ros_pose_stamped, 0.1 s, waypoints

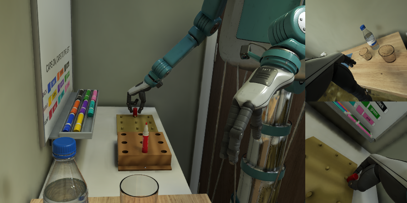R 188 -536 39, 0 0 -100, 73 -68 0, 10, tips 15 29 125, 15 64 126, 6 43 74. L 458 201 255, 0 0 -100, -98 -20 0, 96, tips 15 12 123, 21 -106 124, 4 -106 125. Base. Camera 871 463 466, -59 -75 -30, -80 60 6
right_pose: {position: {x: 0.1885, y: -0.5363, z: 0.0393}, orientation: {x: 0.917, y: 0.399, z: 0.000, w: 0.001}}
right_gripper: {position: 0.0096}
right_thumb: {thumb_x: 0.0151, thumb_y: 0.0287, thumb_z: 0.1247}
right_index: {index_x: 0.0150, index_y: 0.0636, index_z: 0.1261}
right_middle: {middle_x: 0.0063, middle_y: 0.0430, middle_z: 0.0738}
left_pose: {position: {x: 0.4582, y: 0.2013, z: 0.2555}, orientation: {x: -0.774, y: 0.633, z: 0.000, w: 0.000}}
left_gripper: {position: 0.0960}
left_thumb: {thumb_x: 0.0151, thumb_y: 0.0120, thumb_z: 0.1231}
left_index: {index_x: 0.0212, index_y: -0.1056, index_z: 0.1243}
left_middle: {middle_x: 0.0041, middle_y: -0.1062, middle_z: 0.1253}
base: {forward: 0.0000, left: 0.0000, turn_left: 0.000}

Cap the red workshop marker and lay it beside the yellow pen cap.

right_pose: {position: {x: 0.1886, y: -0.5365, z: 0.0342}, orientation: {x: 0.916, y: 0.401, z: -0.004, w: 0.002}}
right_gripper: {position: 0.0000}
right_thumb: {thumb_x: 0.0150, thumb_y: 0.0323, thumb_z: 0.1246}
right_index: {index_x: 0.0161, index_y: 0.0557, index_z: 0.1261}
right_middle: {middle_x: 0.0064, middle_y: 0.0432, middle_z: 0.0735}
left_pose: {position: {x: 0.4584, y: 0.2016, z: 0.2552}, orientation: {x: -0.773, y: 0.635, z: 0.003, w: 0.000}}
base: {forward: 0.0001, left: 0.0002, turn_left: 0.000}
